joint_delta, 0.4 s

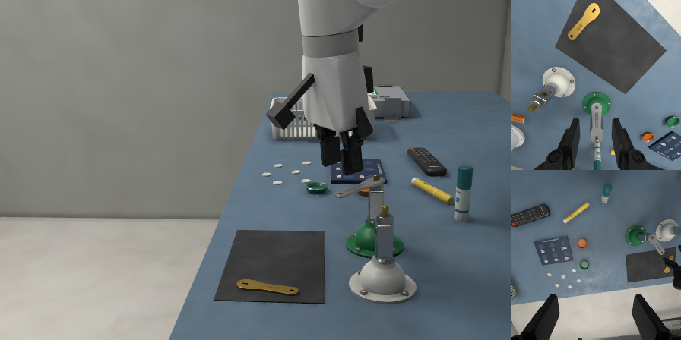R joints 30 10 11 92 -2 79 -138, 463 11 311, 0 0 -100, 0 100 0, 89. L joints -22 -7 33 133 11 58 48, 447 235 168, -9 -8 -99, 70 -72 -1, 42. Camera 340 1043 414, 27 -91 -31, -96 -27 -3

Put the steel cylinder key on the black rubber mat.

L501505501508501485501500
